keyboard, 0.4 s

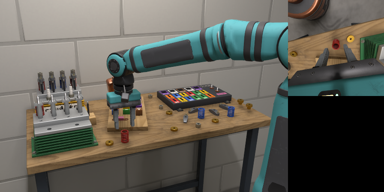R -72 461 944, 0 100 0, -93 0 -36, 48. Base. Camera 531, 0 35 94, 100 0 0

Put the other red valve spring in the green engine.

> f18
